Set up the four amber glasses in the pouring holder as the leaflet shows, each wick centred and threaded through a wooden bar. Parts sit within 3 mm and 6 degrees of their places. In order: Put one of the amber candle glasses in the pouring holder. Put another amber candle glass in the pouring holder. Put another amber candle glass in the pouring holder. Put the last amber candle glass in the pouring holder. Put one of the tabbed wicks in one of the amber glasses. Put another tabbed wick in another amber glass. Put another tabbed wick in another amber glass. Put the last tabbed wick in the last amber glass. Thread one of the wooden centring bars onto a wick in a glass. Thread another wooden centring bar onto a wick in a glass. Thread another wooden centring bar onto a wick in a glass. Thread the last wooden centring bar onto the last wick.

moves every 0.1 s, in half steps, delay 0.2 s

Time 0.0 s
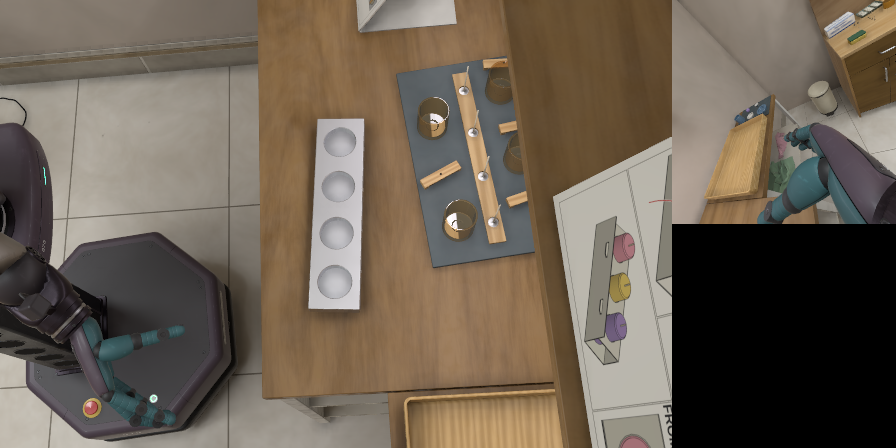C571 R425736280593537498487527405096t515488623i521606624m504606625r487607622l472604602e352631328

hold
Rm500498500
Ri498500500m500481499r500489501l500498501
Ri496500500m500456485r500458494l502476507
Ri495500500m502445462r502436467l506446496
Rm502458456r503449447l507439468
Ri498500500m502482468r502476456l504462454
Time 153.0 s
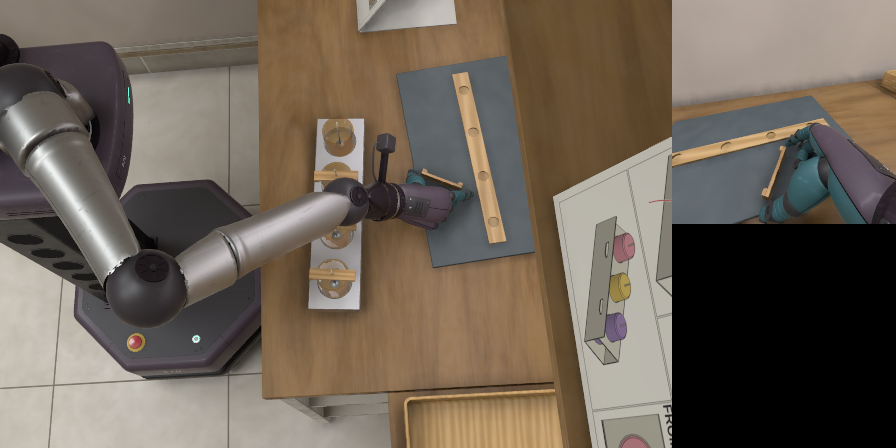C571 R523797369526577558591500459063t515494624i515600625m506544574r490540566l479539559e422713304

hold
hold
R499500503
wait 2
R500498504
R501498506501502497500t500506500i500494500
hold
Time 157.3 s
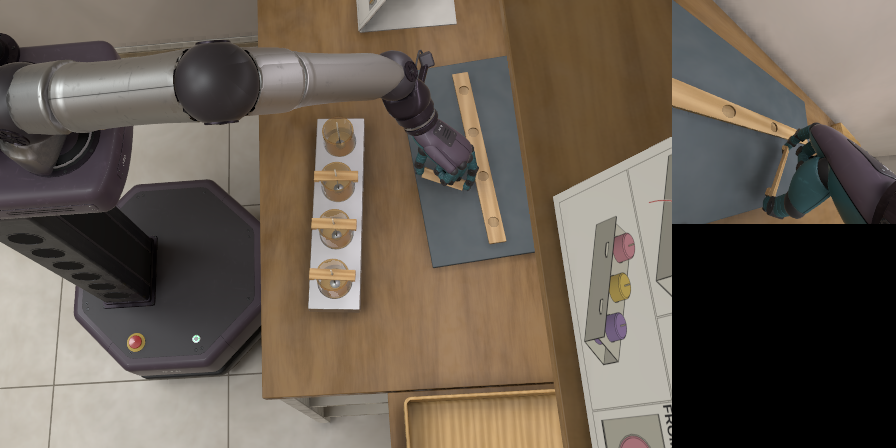C571 R524794372487594469592500461049t515504624i515590625m506545563r490542556l478542551e449684359

R501510506455500518500
R499512507455498518500
R499512507457498517500
R500512504468498512500
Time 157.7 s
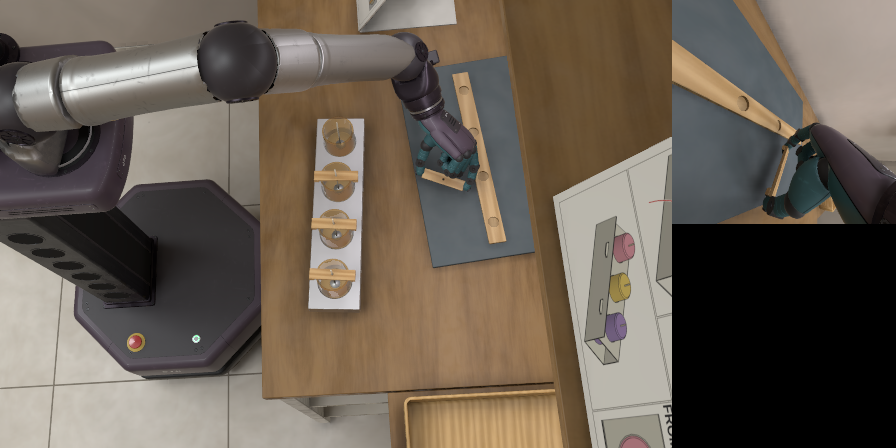C571 R524796372478582448592500462049t515504624i515590625m506545563r490542556l478542551e453690370

R499512503
hold
hold
hold
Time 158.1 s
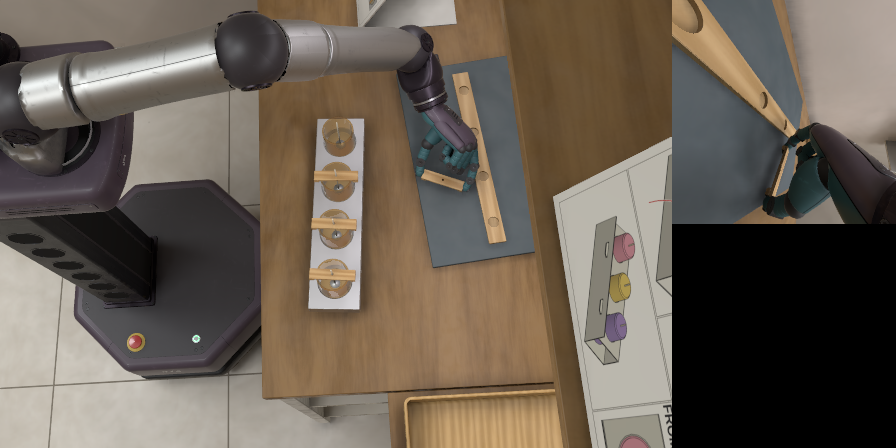C571 R524797373474571434593500463049t515504624i515590625m506545563r490542556l478542551e455699379

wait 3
R498498496
hold
hold
Rt501505500i500495500
Rt501500500i500499500
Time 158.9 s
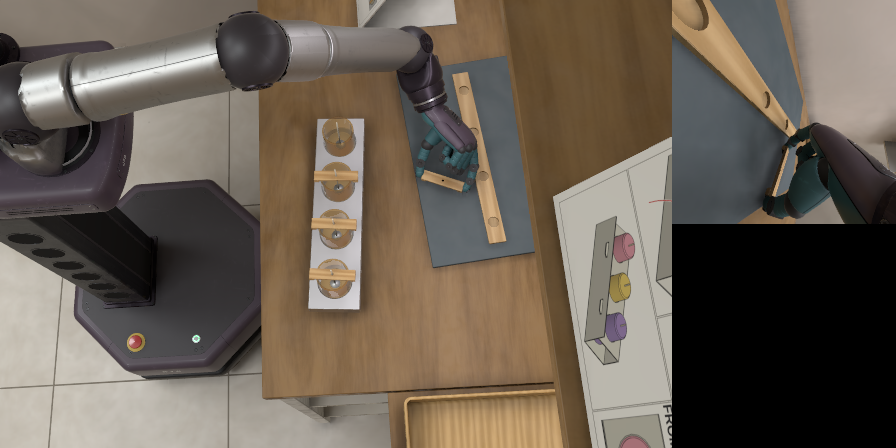C571 R524798372474571434593500463049t515504624i515590625m506545563r490542556l478542551e455699379

Rt500498500i500502500
Rt499496500i500504500
Rt499492500i500508500m500499503r500499502l500499501
Rm500500506r500497503l501497503
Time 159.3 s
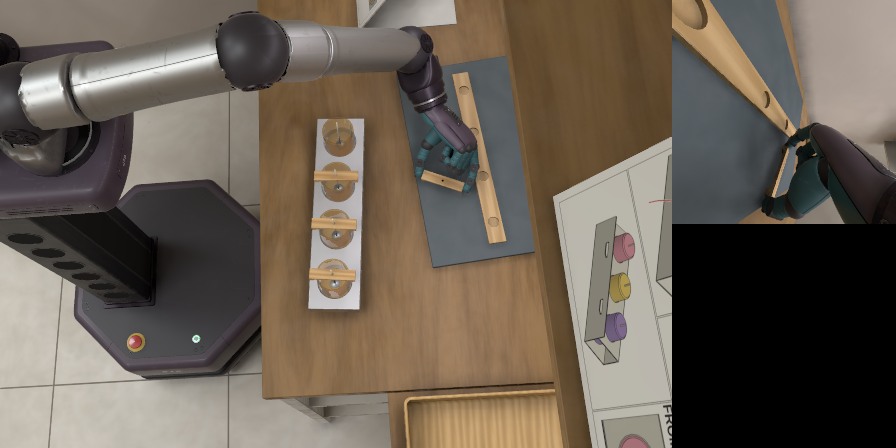C571 R524798372474571434593500463051t516502624i515592625m506545563r490542556l478542551e455699379

Rt500496500i500503500m500500506r500498506l500499504
Rm500500506l500499503
Rm500499505r500500503l501499506
Rm500499504r500500502
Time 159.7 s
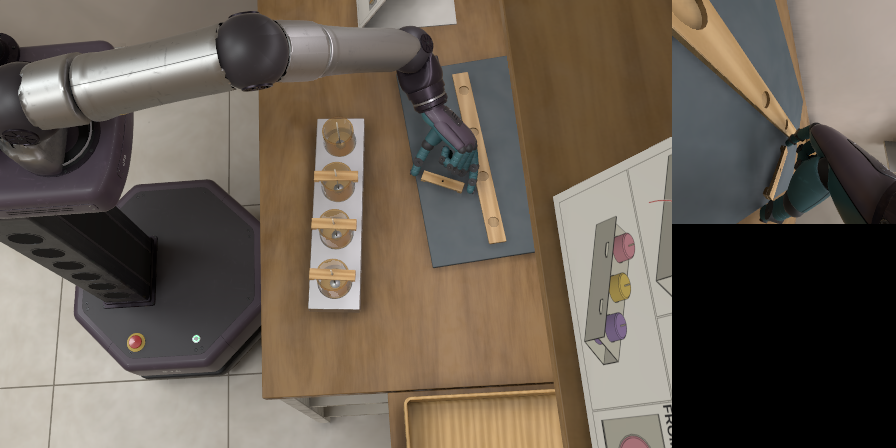C571 R524798372474571434593500463062t515495624i515599625m506544569r490540560l478540554e455699379

Rm500500503r500500502
Rr500500502
Rm500500501r500500502
Rr500500502
hold
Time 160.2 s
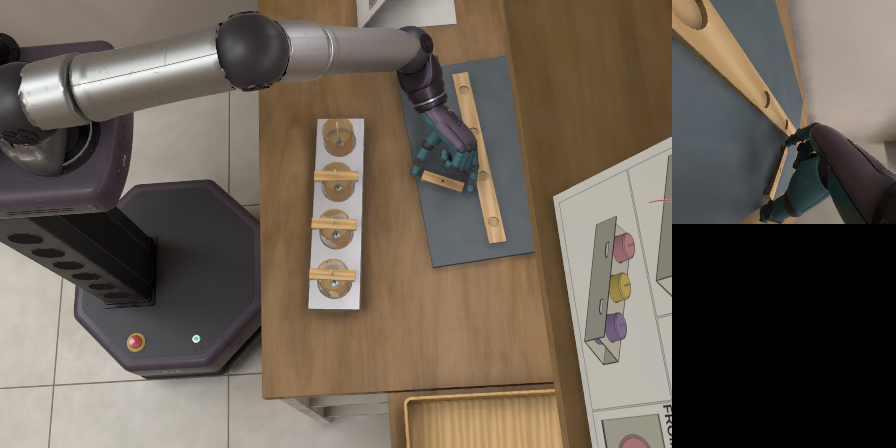C571 R524798372474571434593500463061t515495624i515598625m506544574r490540565l479539559e455699379

R498492496
R498478496501502497500
R498468496504510491500t500512500i500487500
R498466496509520482500
R498472496511528474500t500511500i500488500
R498476496513532469500t500511500i500488500
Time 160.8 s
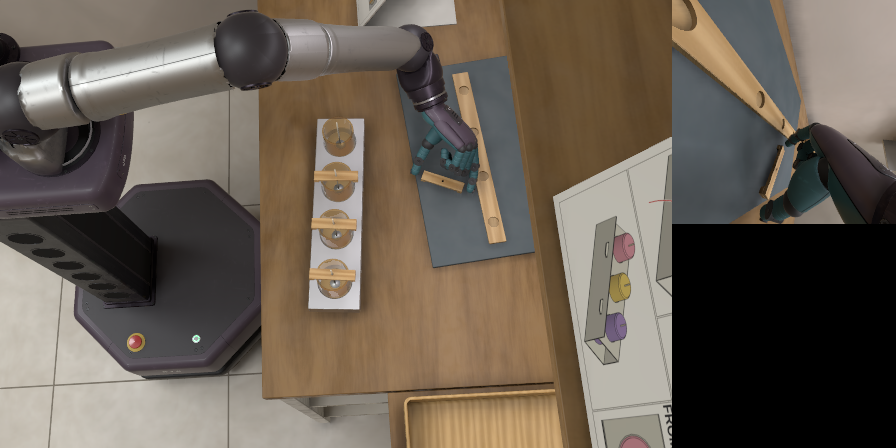C571 R524795372474571435592499462057t515497625i515595625m506543574r490540566l479539559e455697378

R496480497515534468500t500512500i500487500
R496480496514536466500t500511500i500488500
R496482496514536466500t500509500i500495500
R496484496514536466500t500508500i500495500
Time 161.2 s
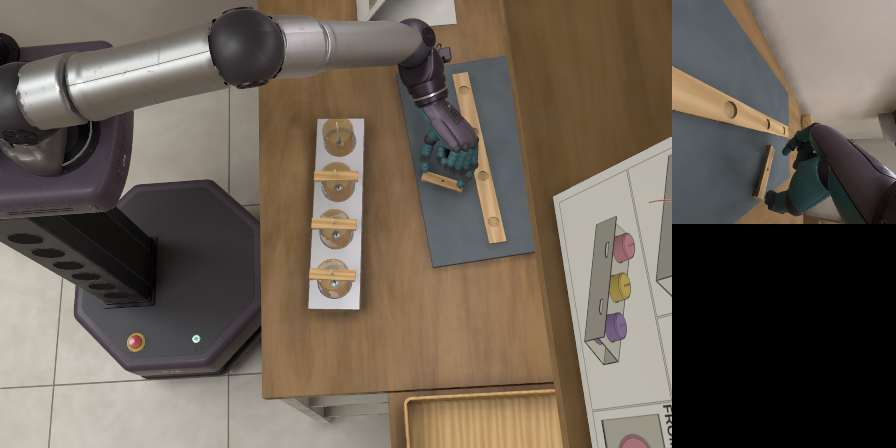C571 R524792372476579444584488447033t515513625i515578625m506543574r490540566l479539559e454695377

R496484496516536465500t500501499i500495499m500500499
R494484496516536465500t500502500i500497500m500501500
R494484496516536465500t500503500i500497500m500501500
R491486496514536466500t501508499i501494499m500500498r500501498l500501498
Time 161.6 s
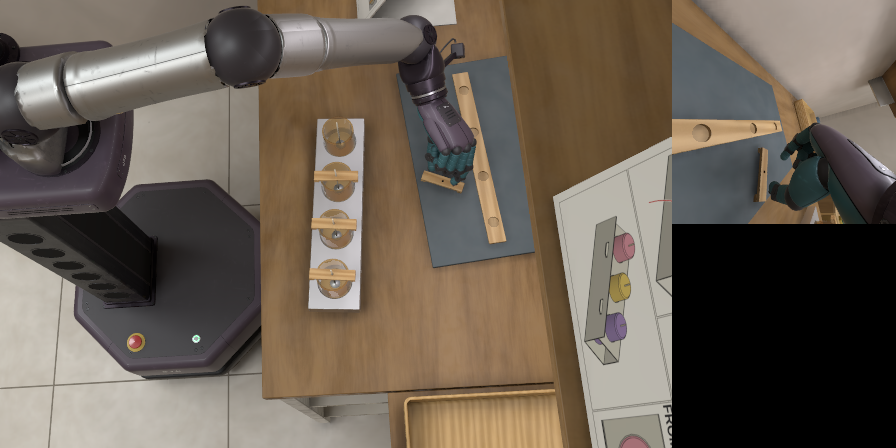C571 R524790372481587455569479431019t515522624i515570625m506543574r490540566l479539559e454693376

R491486496514536466500t500502500i500498500m500499500r500501500l500500501
R491486496514536466500t500499500i499502500m500500501r500500501l500500501
R490486498515536468500
R488488499517536467500
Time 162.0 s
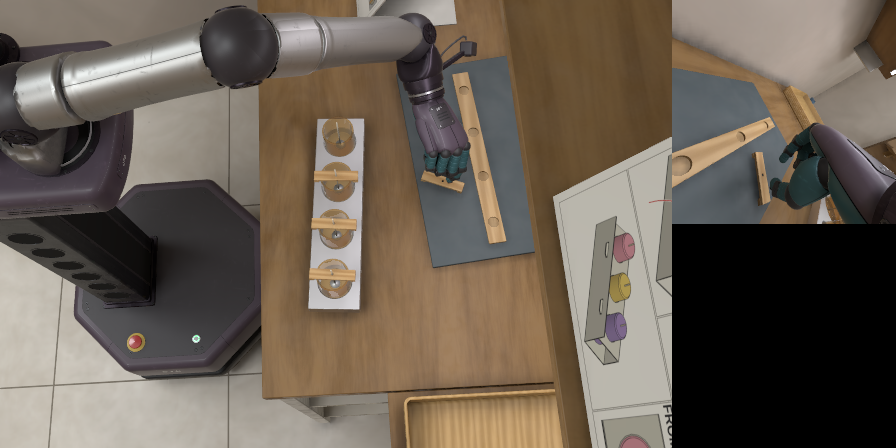C571 R523788372491593465550474417012t515527624i516565625m506543573r490540565l479539558e453691375

R487490500514536466500
R486490498514536466500
R484492499514536466500
R484494499514536466500
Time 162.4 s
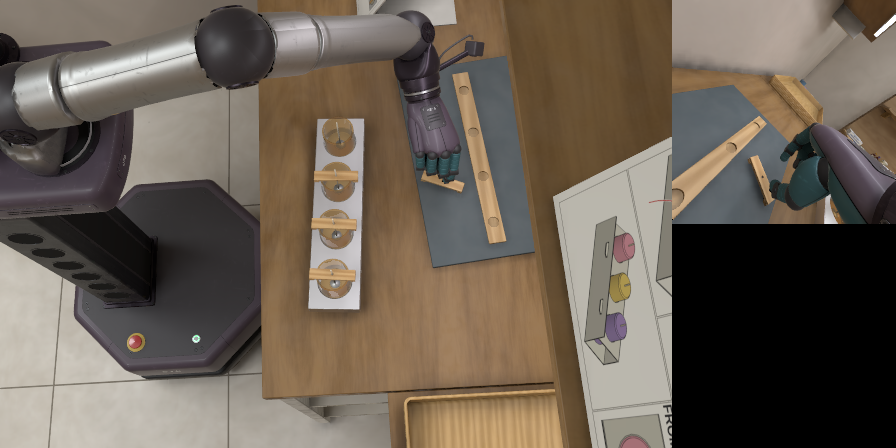C571 R523786372502596473528474408017t515524624i515569625m506544574r490540566l479539560e452688374

R484496499516536465500
R482498500516536465500
R483498502517536467500
R481500503515536468500
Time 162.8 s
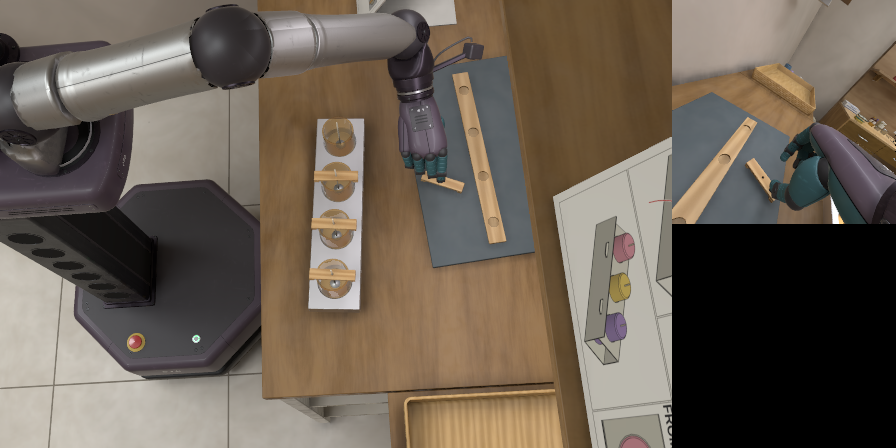C571 R521785373516596479505478403017t515524624i515569625m506544574r490540566l479539560e452686372

R481502503515536468500
R481506503514536466500
R483510502513532469500
R485516501512528471500
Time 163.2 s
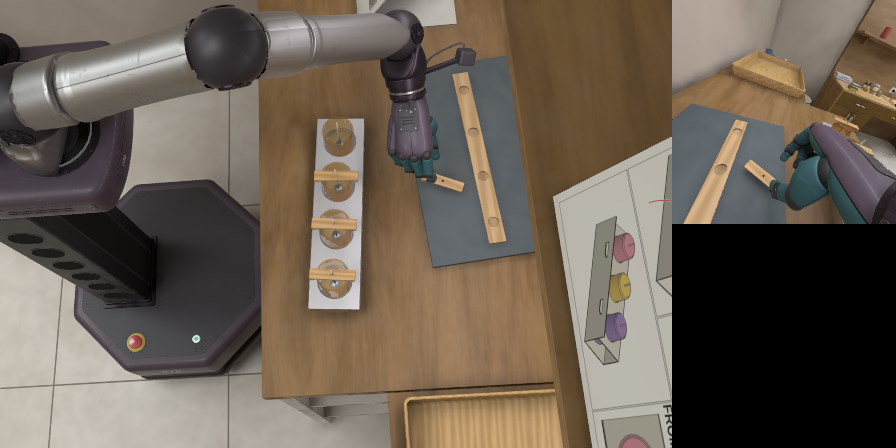C571 R519786373530594482482487402017t515524624i515569625m506544574r490540566l479539560e451685371

R488516499510522479500
hold
hold
R497500499501502497500
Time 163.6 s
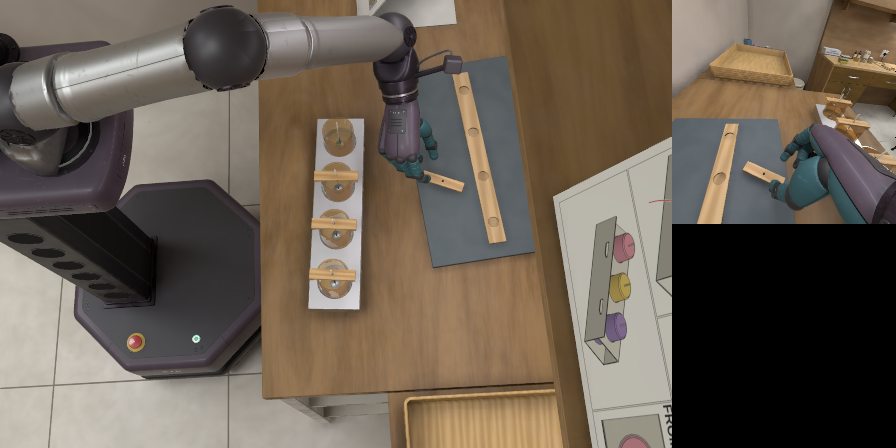C571 R517787374542589483466498406017t515524624i515569625m506544574r490540566l479539560e451684371

hold
hold
hold
R506512495t500503500i500498500
R515528490t501507499i501494499m500500497r500500498l500500498
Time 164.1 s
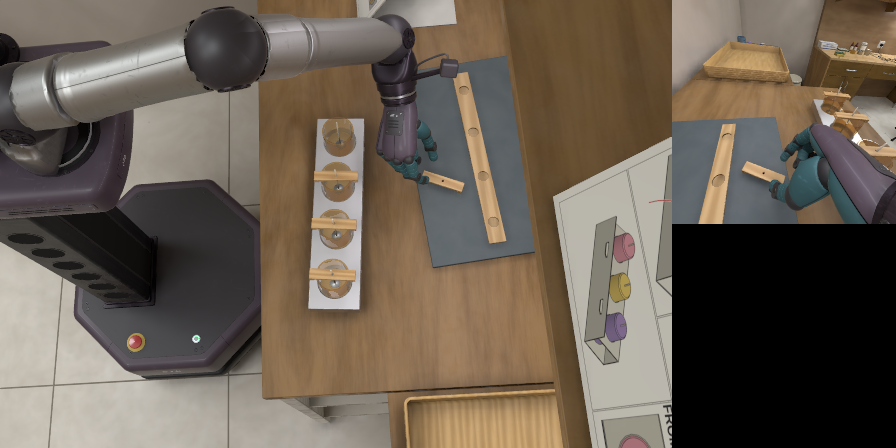C571 R517788374543588482463500407017t515524624i515569625m506544574r490540566l479539560e451685370

R522540486t500502500i500498500m500499500r500500499l500500499
R523544488t500498500i500501500m500500501r500500501l501500500
R520538490r500500501l500500501
R514530493
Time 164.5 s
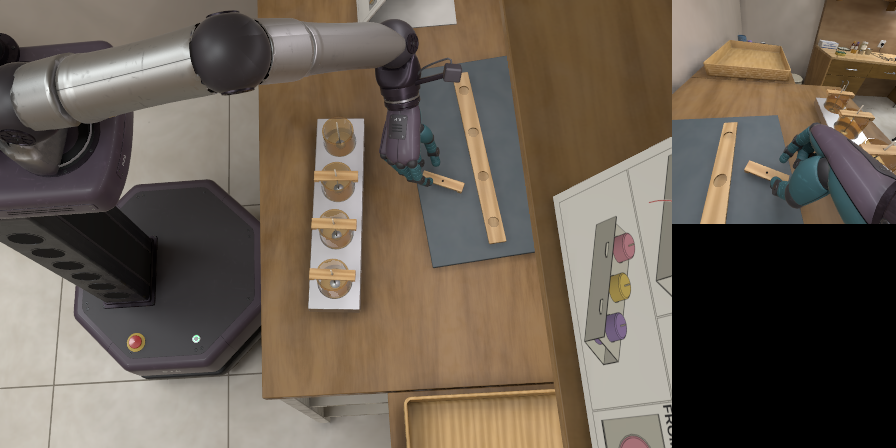C571 R519791373543588482463500407011t516529624i516565625m506544573r490540565l479539559e452688371

R508518494
hold
hold
hold
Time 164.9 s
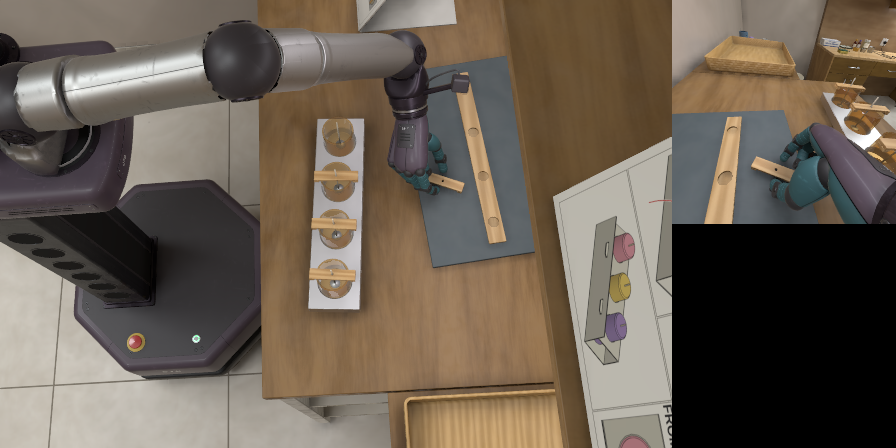C571 R522797372543588482463500407016t515525624i515568625m506544575r490540566l478539560e454693371

Rt500505500i500496500
hold
hold
Rt499504500i500496500
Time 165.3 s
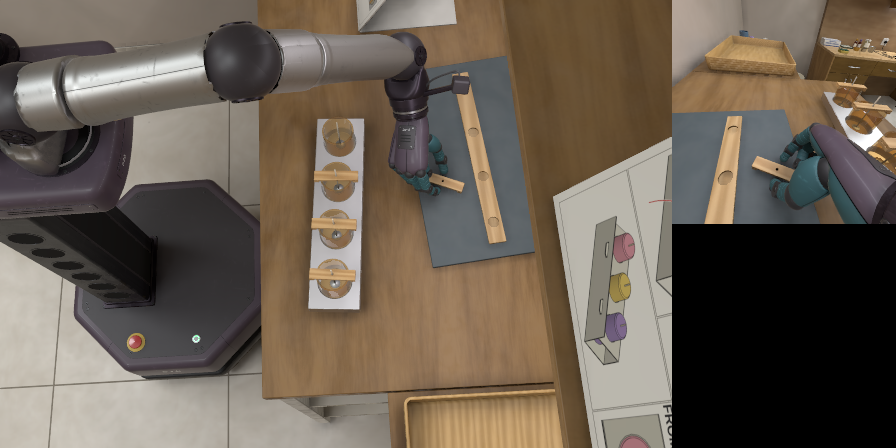C571 R522797372543588483463500407014t516527624i515567625m506544575r490540566l478539560e454693371

Ri500496500
Rt499504500i500496500
Rt499504500i500496500
Rt499501500i500499500
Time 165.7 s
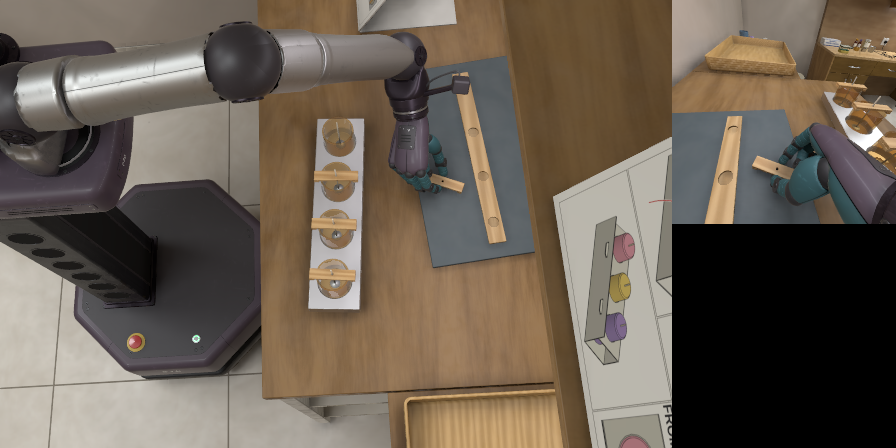C571 R522797372544588483463500407007t516531625i515562626m506544575r490540566l478539560e454693371

Rt500505498i501495498m500500498r500500499l501500499
Rt500509497i501492497m500500497r500500497l501500497
hold
Rt499506499i500495499m500500497r500500497l501500497
Rt499504499i500497499m500500497r500500497l500500498
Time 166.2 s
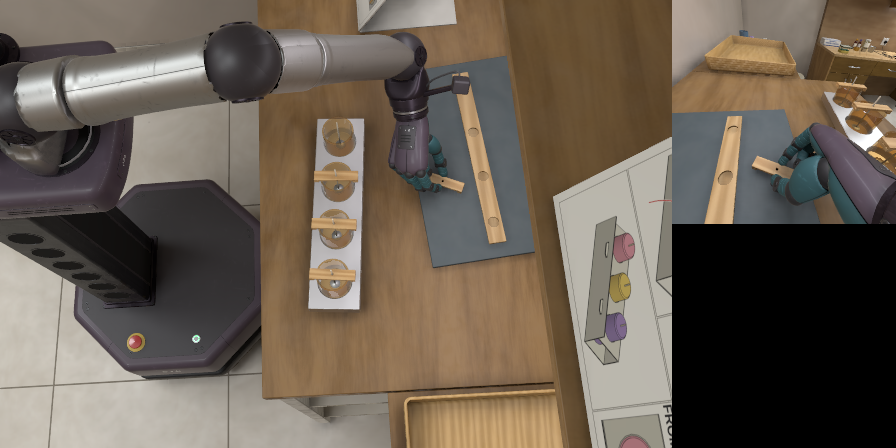C571 R522797372543588483463500407006t516531624i516560625m506544573r490540564l479539558e454693371

Rm500500497
Rm500500497r500501498l500501499
Rl500501499
hold
R494488501
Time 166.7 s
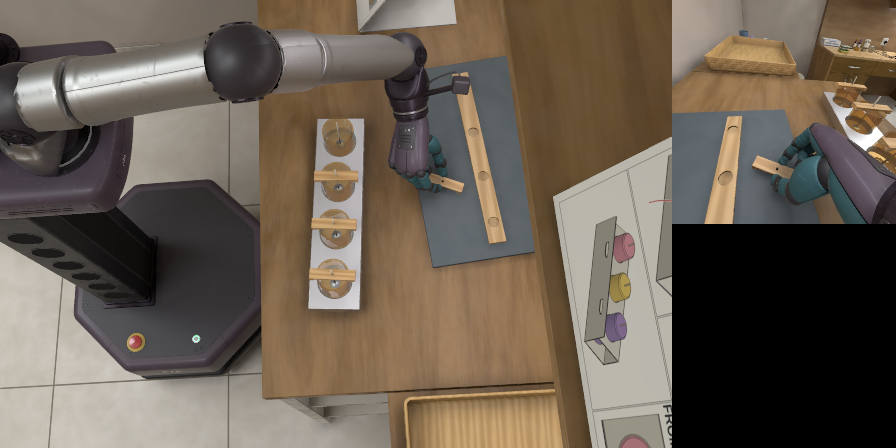C571 R522797372543588483463500407006t516531624i515561625m506544568r490540560l479540555e454693371

R484466504500498500500
R463442512500494500500
R436424524500488500500
R411418532500482500500
R394420538500478500500
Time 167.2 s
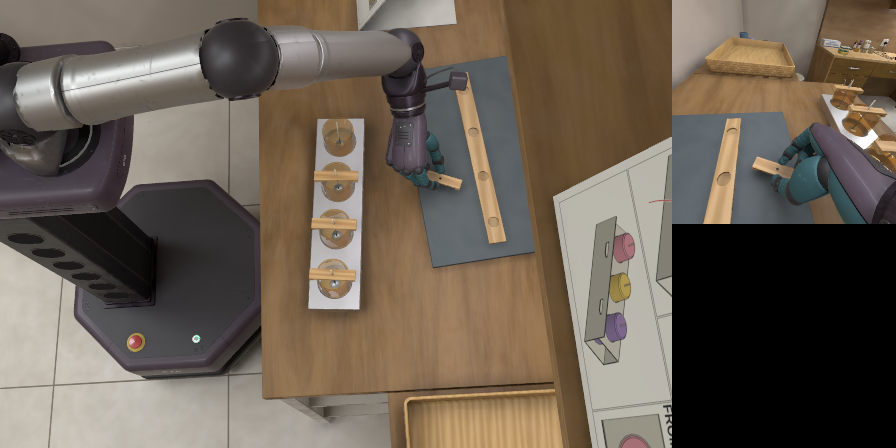C571 R520794372544588483464500407006t515532624i515561625m506544568r490541560l479540555e453690371

R386424540500474500500t501505499i501495499
R380430543500472500500t501506499i501494499m500500499r499501499l500500499
R380434545500472500500t501507498i501493498m500500498l500501499
R377438545500474500500t501508498i501492498m500500497r500501498l500501498
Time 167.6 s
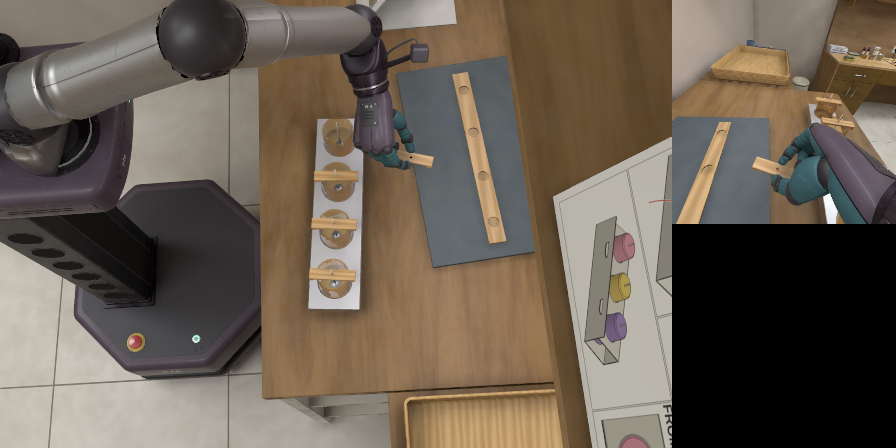C571 R506781378546588488474500403006t515532624i515561625m506544568r490541560l479540555e445673369

R380444545501476502500r500501498
R385452543501480502500m500501498r500501498l500501498
R400468537499484503500m500501498r500501498
R423486530
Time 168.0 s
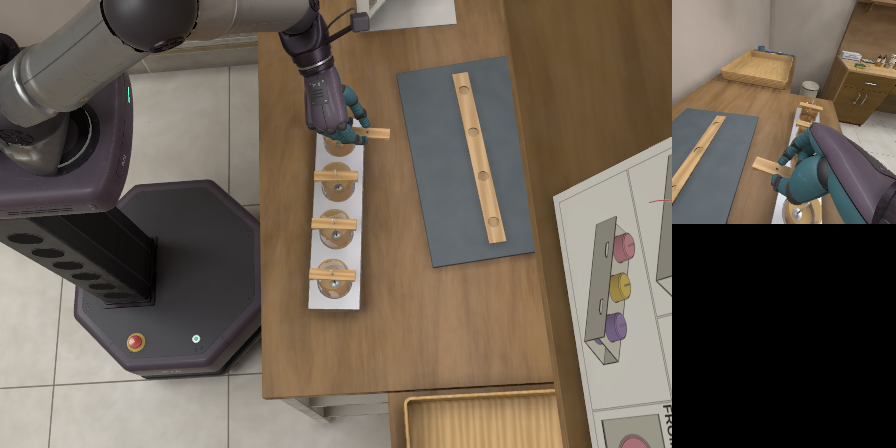C571 R487771386547588495489500401005t516532624i516561625m507544565r490542558l478541553e434659370

R449498519
R474502511500498500500t501507498i501494498
Rt501504499i501496499m500499501
Ri500497499m500499503r500499502l501499502
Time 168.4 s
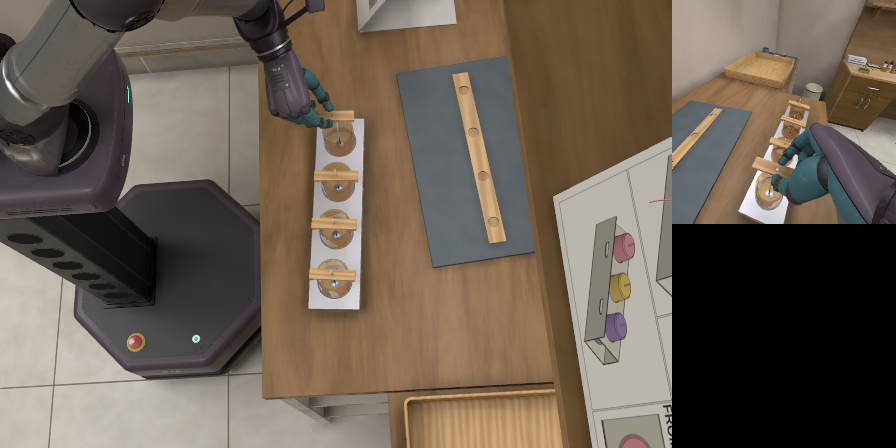C571 R474768391547588498495500400006t516532624i516561625m507545563r490543557l478542551e429653373

Rr500499503
Rt500504499m500499503l501499502
hold
R501502497
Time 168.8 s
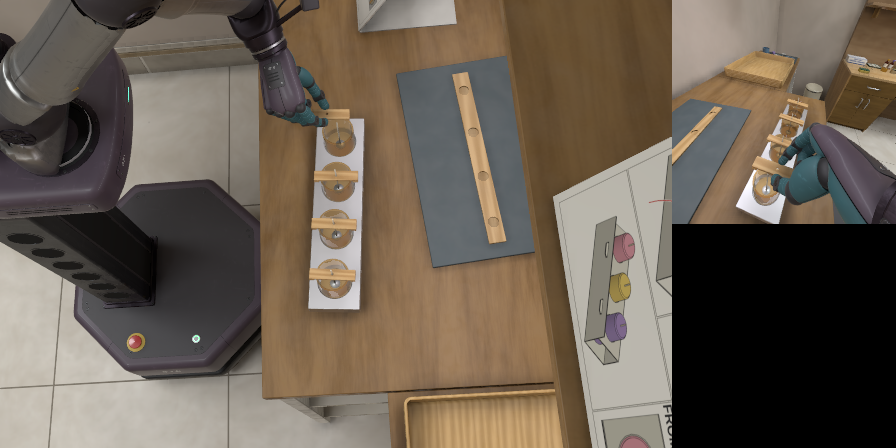C571 R473768392547588498496500400006t516532624i515561625m507544565r490542558l479541553e429653373

R510510497500502500500
R516518496
R519524497
R515526499502502499500
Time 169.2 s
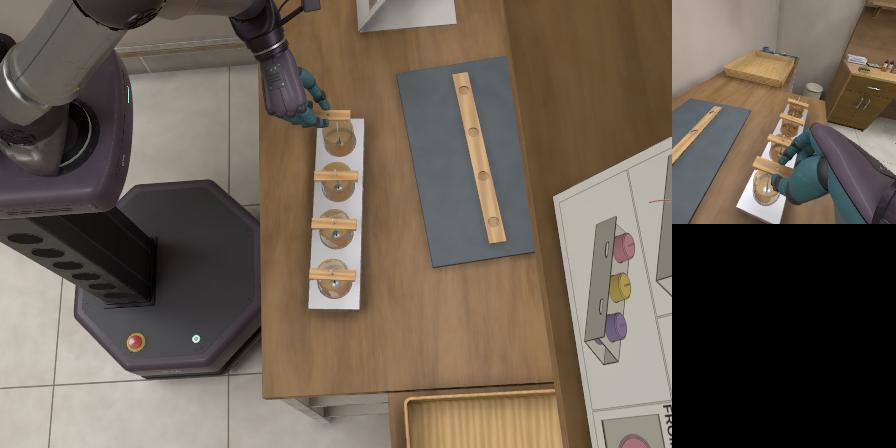C571 R474769392547588498495500400006t516532624i515561625m507543567r490542560l479541554e429653373

R509530500
R504532498e526528503
R499534498500500500500e526530503
R498534496
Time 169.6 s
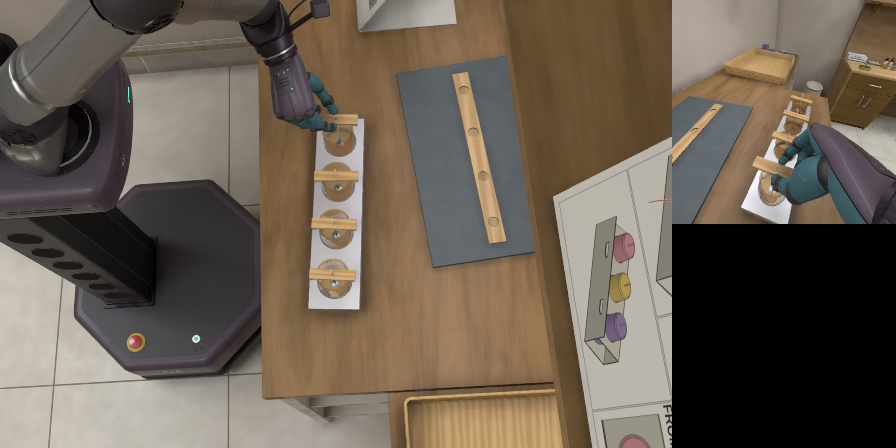C571 R476773392547588498494500400006t516532624i515561625m507543567r490542560l479541554e433657374

R498534496
R499530498
R499526498
R499518498
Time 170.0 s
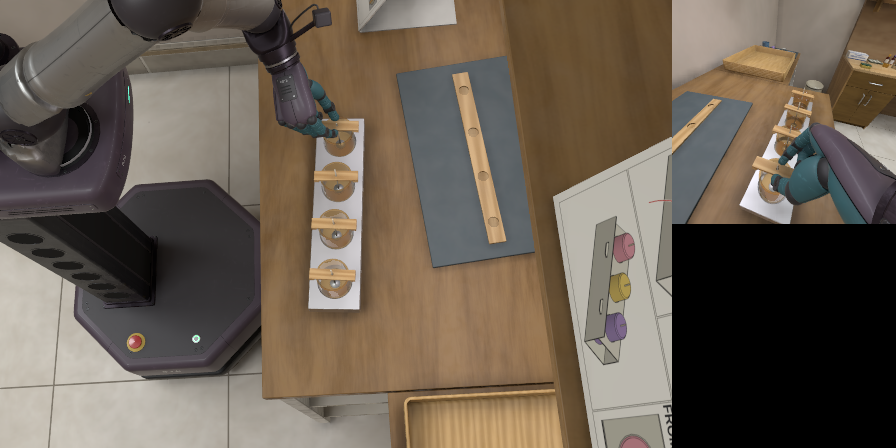C571 R476779392547588497494500400006t516532624i515561625m507543567r490542560l479541554e437661375

hold
hold
hold
hold
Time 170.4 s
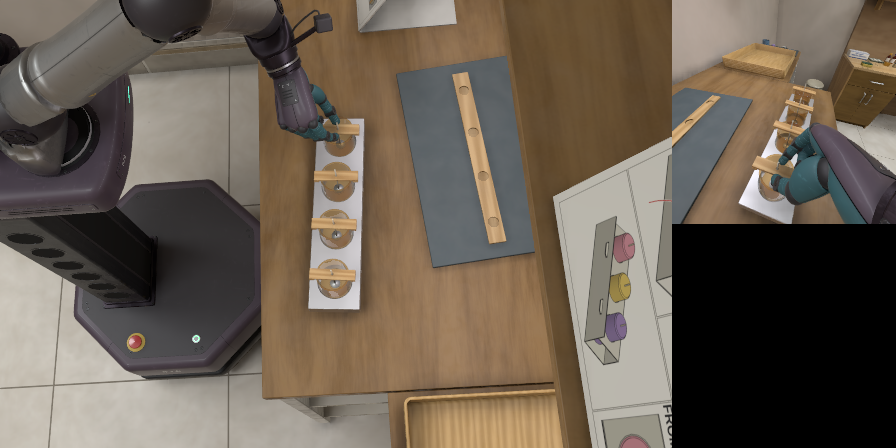C571 R476782392547588497494500400006t516532624i515561625m507543567r490542560l479541554e439664376

Rt500502500i500498500
Rt500501500i500499500
Rt500498500i500502500
Rt500496500i500504500
hold
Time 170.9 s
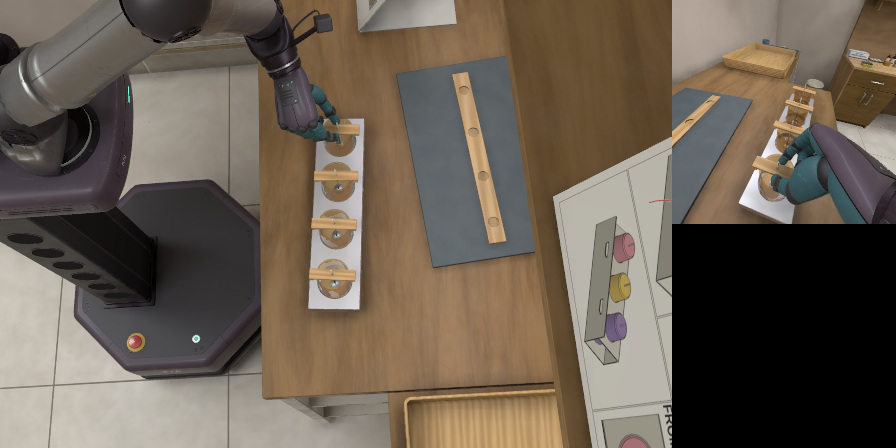C571 R476782392547588497494500400006t516531625i515562626m507543567r490542560l479541554e439664376

Rt500498500m500500501r500500501l500500501
R497500499
Rt500498500i500502500
Ri499502500
hold
Ri499503500
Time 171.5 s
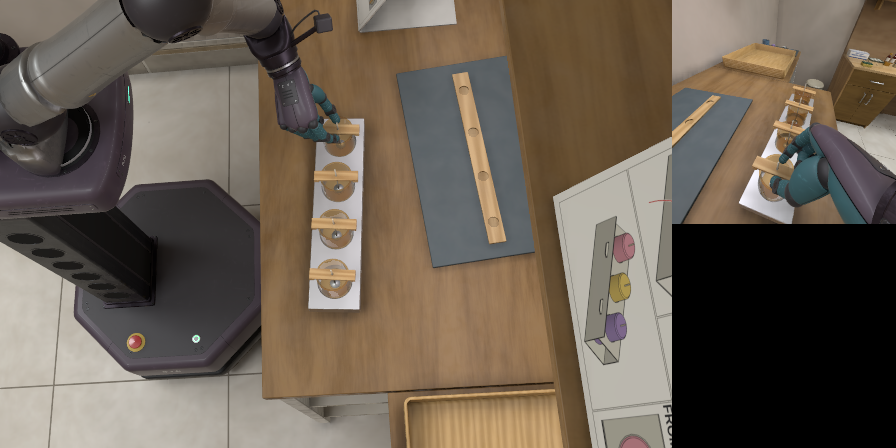C571 R476782392547588497494500400010t516529624i516565626m507543568r490542560l478541555e439664376

Rt499497500
hold
Ri499503500
hold
R499484498t498482501i499517500m500500502r500500502l500500501
R499456498t498466499i499533498m500499503l500500502
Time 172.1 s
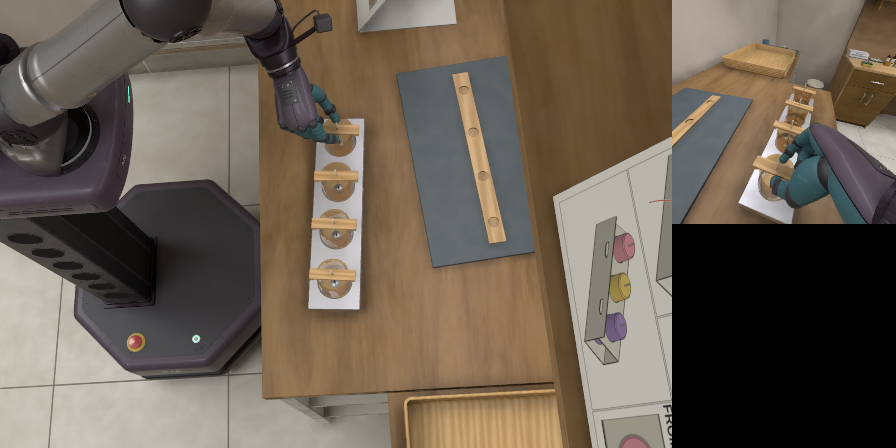C571 R476782392547588497495500400011t516529624i515565625m507544568r490542560l478541555e439664376

R489428496500496500500t498451495i499549494m499500505
R476408492500486500500t499464495i501534495r500500502l500500502
R461402490500474500500t501488498i502510499m500501503
R451404487500464500500t500503502i501495503r500500502
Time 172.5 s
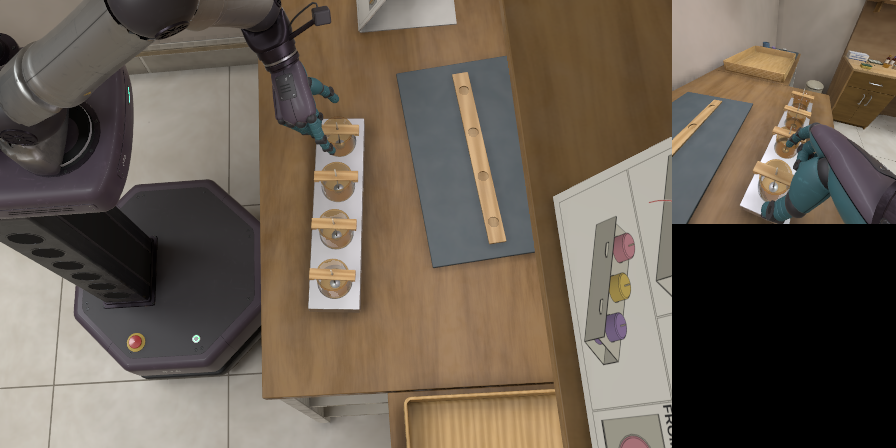C571 R476775392547588498495500400070t514490623i514606622m506543572r490542562l478541556e436660374

R441410485499456503500m500500501l500499501
R436412483499450503500t500503501r500499501
R436418483499456503500r500499501
R441426485498468501500l501500501
